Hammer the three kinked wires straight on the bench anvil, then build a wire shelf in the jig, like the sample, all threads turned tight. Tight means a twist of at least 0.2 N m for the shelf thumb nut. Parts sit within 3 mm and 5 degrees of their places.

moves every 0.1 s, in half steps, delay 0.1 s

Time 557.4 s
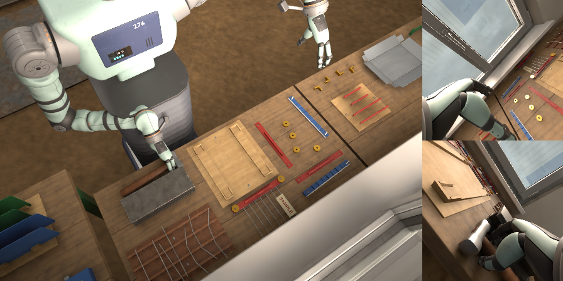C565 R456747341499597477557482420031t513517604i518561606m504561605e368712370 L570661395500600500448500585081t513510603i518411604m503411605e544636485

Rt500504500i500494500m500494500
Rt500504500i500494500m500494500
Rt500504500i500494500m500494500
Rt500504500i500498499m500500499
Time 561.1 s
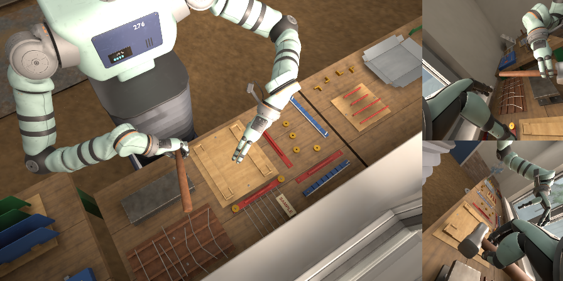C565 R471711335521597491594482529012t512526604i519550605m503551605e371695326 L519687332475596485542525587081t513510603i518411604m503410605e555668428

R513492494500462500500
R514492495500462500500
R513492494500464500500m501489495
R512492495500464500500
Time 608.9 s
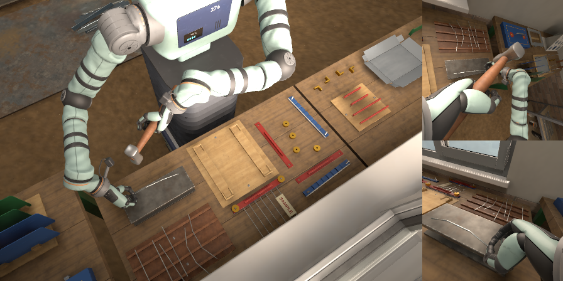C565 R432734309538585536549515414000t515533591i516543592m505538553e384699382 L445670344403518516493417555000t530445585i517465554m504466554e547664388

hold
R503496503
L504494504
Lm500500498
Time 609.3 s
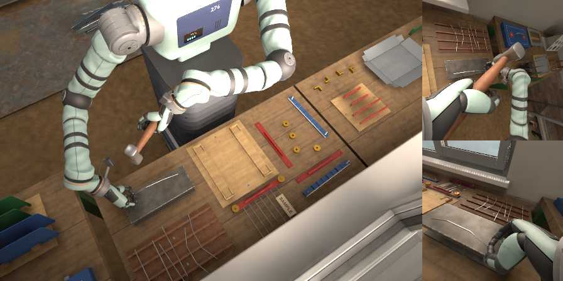C565 R433734309538585536549515414000t515533591i516543592m505538553e384699382 L446670344403518516493417555000t530445585i517465554m504466554e547664388

hold
R500496503 L501496504i502495492
hold
hold
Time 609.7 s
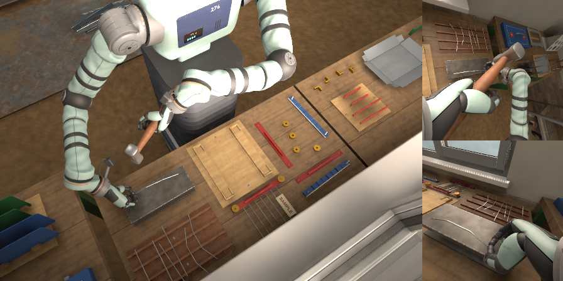C565 R433734309538585536549515414000t515533591i516543592m505538553e384699382 L446670345403518516493417555000t530445585i517465555m504466554e548664388

R500498503494502497500
R500500503488504492500
R501504504488504492500
R504506504492502494500 Lm501501499
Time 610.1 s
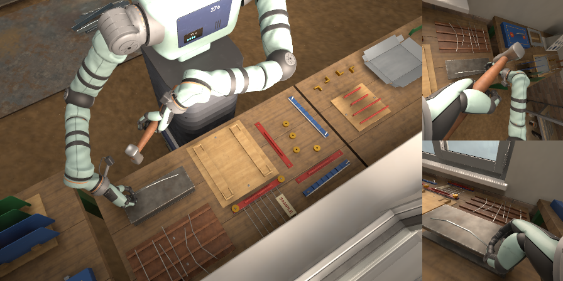C565 R433735309542586530548507412000t515533591i516543592m505538553e385702386 L446670345403518516493417555000t530445585i517465555m504466554e548664388

R503504503494500497500
hold
Lm500500498
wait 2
L507510502478500458500e494418481
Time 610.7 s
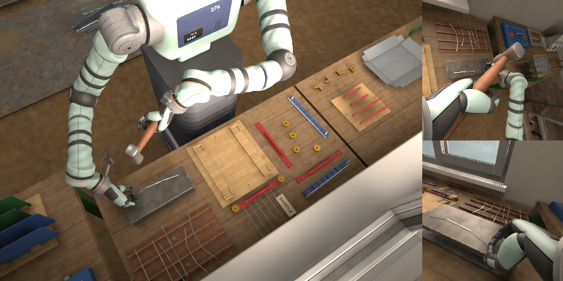C565 R433736308544586528548504412000t515533591i516543592m505538553e386703387 L446670345403518516493417555000t530445585i518465555m505466554e548664388

R503496503500502503500 L511546501460500423500e479366473
L509658498470498443500t499498499e474444489
R500498503499500501500 L506770497e471582510
L508800500497500497500e460658533
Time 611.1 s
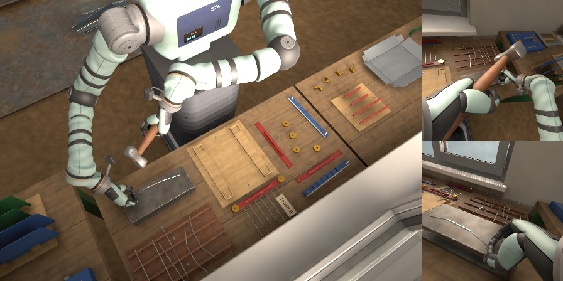C565 R433736309543586528547505412000t515533591i516543592m505538553e386703387 L447697343417555509465436569000t530445585i518465555m505466554e543657386

L505788506i500495491e434668555
R501496501499500501500 L501628510e464588535
R500496506497500503500 L500394508m500499498e529458482
R501496504497500506500 L500252503505498512500t500498499i501494493e560356451
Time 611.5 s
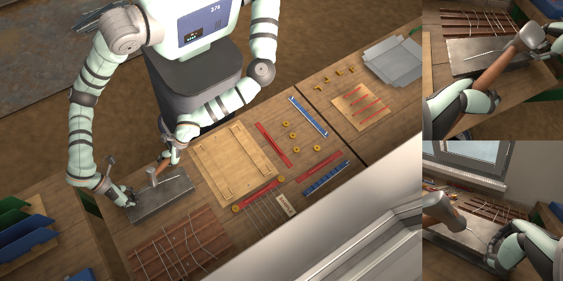C565 R433736308542587527547504412000t515533591i516543592m505538553e386703388 L448737344417555509466436569000t529445585i517465553m505467554e540672391

L491196508525500548500e571340462
L485214513535502571500m499499498e564400490
L492330510520502549500e534468502
L500442506506502519500e510500502
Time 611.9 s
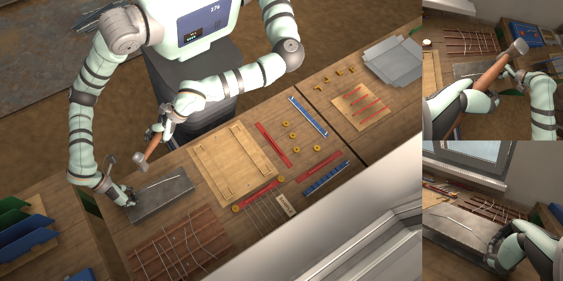C565 R433736308540588526547505412000t515533591i516543592m505538553e386703388 L446683345405527514486420558000t530445586i517465554m505466554e551649386

Le500508500
hold
L500494503499502501500
Lm501500499
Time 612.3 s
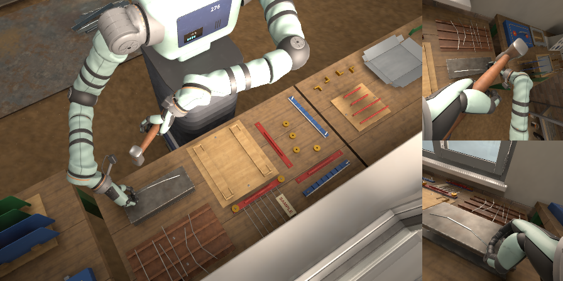C565 R433736308540588526547505412000t515533591i516543592m505538553e386703388 L446676345403519516493417555000t530445586i517465554m504466554e552649386

Lt499497498i501494493
hold
R500498503499500499500 L500492500497500494500
R501498504495500494500 L497480494497500481500
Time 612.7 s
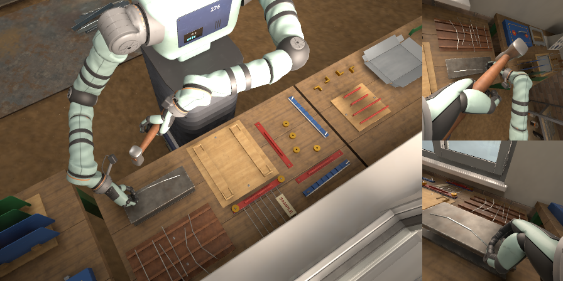C565 R433736308540588526547505412000t515533591i516543592m505538553e386703388 L446675345403518516493417555000t530445585i517465554m505466554e552649386

R500498506492500491500 L495514488496502474500
L496652493497502481500e465556500
L500768497e461628514
L504778502i501494494e449656533
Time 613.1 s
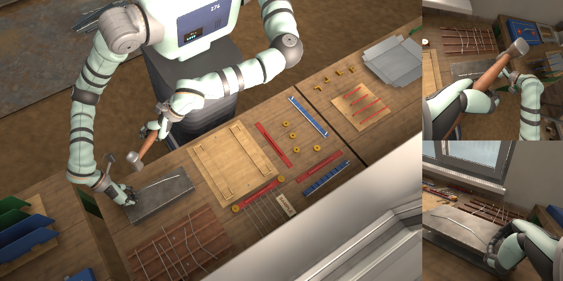C565 R433736309544587523547499412000t515533591i516543592m505538553e387705390 L445698343407532518483419555000t530445585i517465554m505466554e544659387

L504750502e426662559
L501686507e423624561
L501588510e455556533
Le485518511
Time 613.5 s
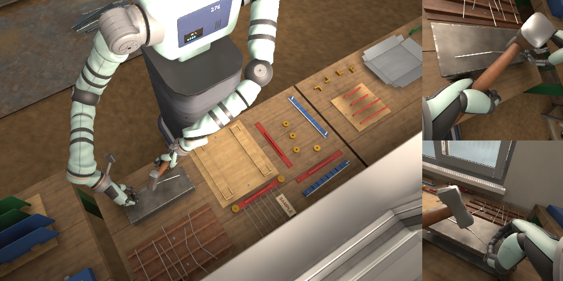C565 R433736309544587523547499412000t515533591i516543593m505538553e387705390 L445742343407532517482419557000t530446586i518464554m505467556e531683397

L493474498500502506500
hold
hold
Lt499496498m499498497
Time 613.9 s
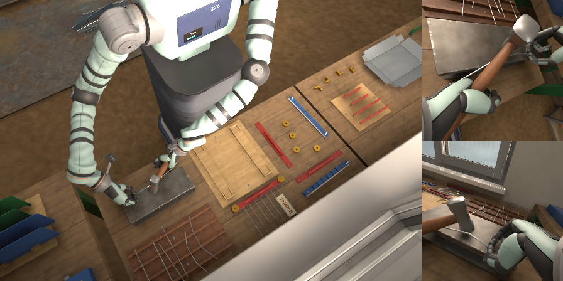C565 R433736308544587523547499412000t515533591i516542592m505538553e387705390 L444741342407532517483419557000t529445585i518464554m505467555e532682396

hold
L500434503
R501496501 L501330501m500497497
L503254503e565334441
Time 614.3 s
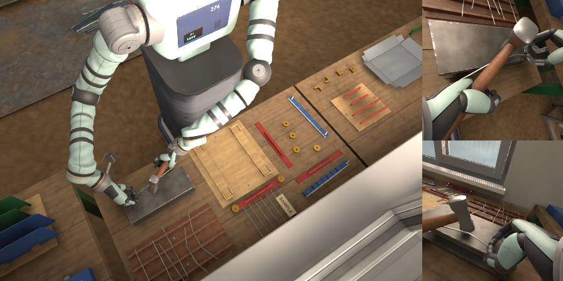C565 R433736309544587523547499412000t515533591i516543592m505538553e387705390 L444736342406531517484419556000t529445585i518464554m504467554e535679394

L501210504e546308458
L498220507t500498498i501496493e522326483
L497328508
L498440507
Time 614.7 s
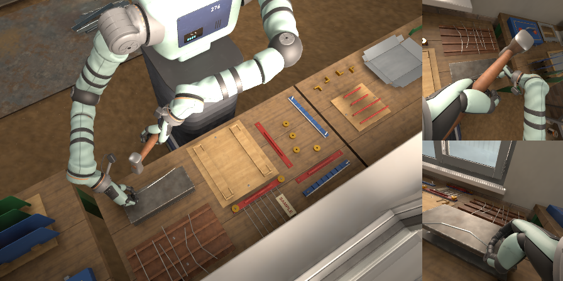C565 R433736309544587523547499412000t515533591i516543592m505538553e387705390 L445675342407532517483420557000t530445585i518464554m504465554e546637385

Lt499498499
Lm501499497
hold
Li500496493
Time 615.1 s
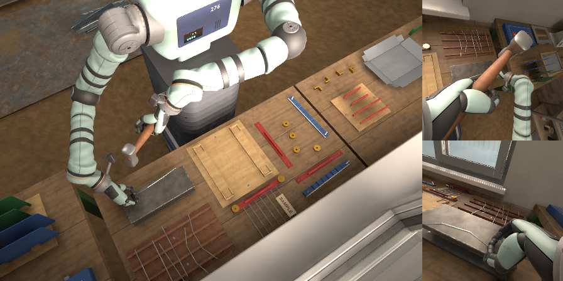C565 R433736309544587523547499412000t515533591i516543592m505538553e387705390 L444672343407531518484419556000t530445585i518464554m504465554e546637385

L501494504500500503500
L501492504502500509500
L503488506506498516500m500500497
L504486507509498519500
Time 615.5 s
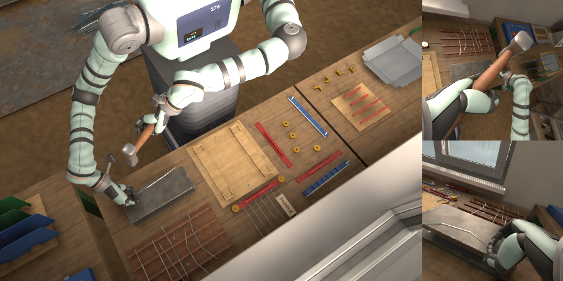C565 R433736309544587523547499412000t515533591i516543592m505538553e387705390 L444672343406528518487418555000t529445585i517464554m505465554e547638385

L503488506508500517500
L503490506505500514500
R500496503 L501492504504500510500
hold
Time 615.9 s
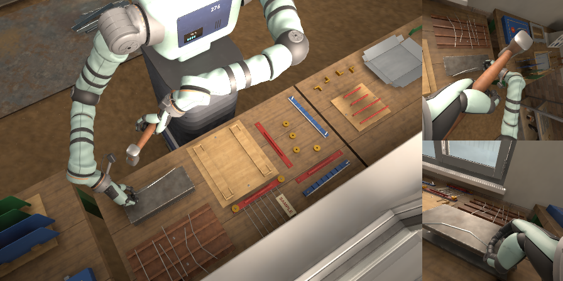C565 R433736309544587523547499412000t515533591i516543592m505538553e387705390 L445669344403514519497413549000t529445585i517464554m505466554e550644386

Lt499499499m500500498
Li501497493
L501496504
hold
hold
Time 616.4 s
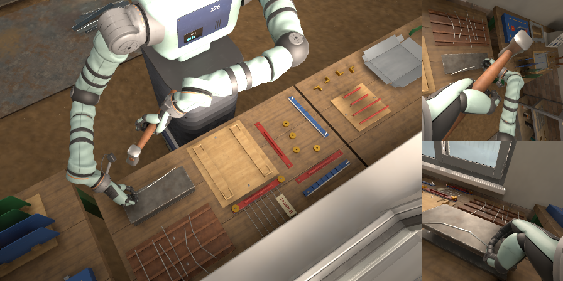C565 R433736309544587523547499412000t515533591i516543592m505538553e387705390 L445669344403511519499412547000t529445585i518464554m504466554e551645386

R500474503 L518504516497500497500
R499452501500504500500 L540512532497500494500t499498499
R492454497503516500500 L559520544498500491500
R482466492503528500500 L572526553498502491500
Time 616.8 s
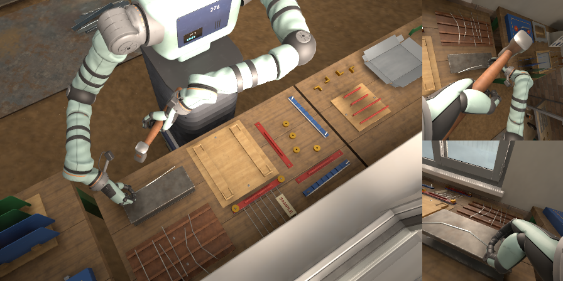C565 R432729308545587521542500409000t515533591i516543592m505538553e384702390 L452673349403515519496412548000t529445585i518465554m504466554e559644388

R476480489503532500500 L578532559498504491500
R475492487503534500500e506506513 L579532560498504489500t499497499
R475498487504536499500e509510513 L578532559498504489500m501499498
R474498489504536499500e508510512 L578532559498504489500
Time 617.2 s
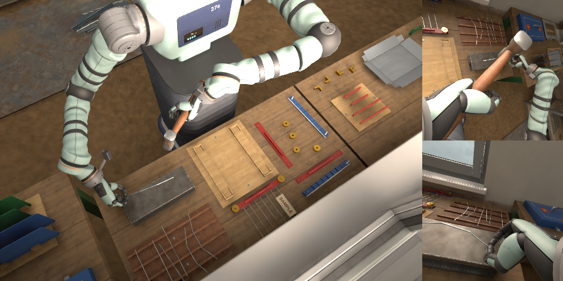C565 R428727305549586513521503402000t515533591i516543592m505538553e383702392 L467679360404520520491413548000t529445586i518465554m504466554e572644393

R474496489503536500500 L579534560498502489500
R475496487503536500500 L581532559498504489500
R475496487504536502500 L581532559501504489500m500499498
R476496489504534502500 L579532560499504490500
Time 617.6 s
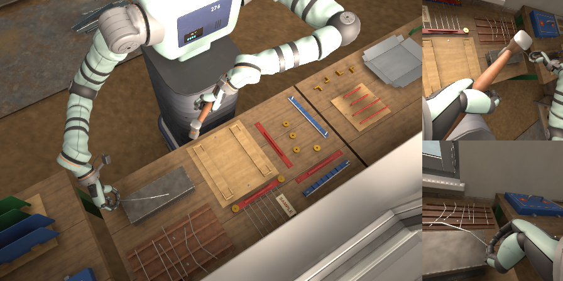C565 R421727301551586500490506401000t515533591i516543592m505538553e385704395 L487688374406528521485414549000t529445586i518465554m505466554e591644407

R476498489503534500500 L579532560498504489500i500496493
R476504489503534500500 L578532559498504489500
R481518491504528502500 L577532557499504490500
R488532492501522501500 L574530555499502490500
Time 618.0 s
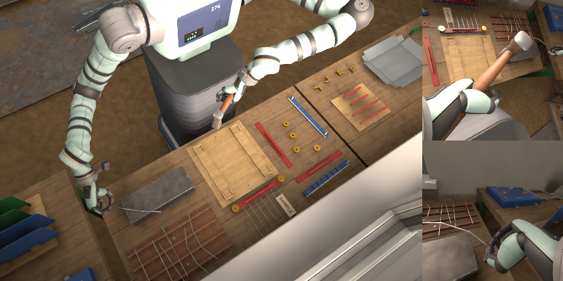C565 R416729298551586491468509406000t515533591i516543592m505538553e387705395 L502695385409534522480415549000t529445586i517464554m505466554e600644418

R494538497 L559524544499502490500m500499498
R499536501500504500500 L540514532
R500520503 L519506518499502496500i501496493
R500504503 L507500507
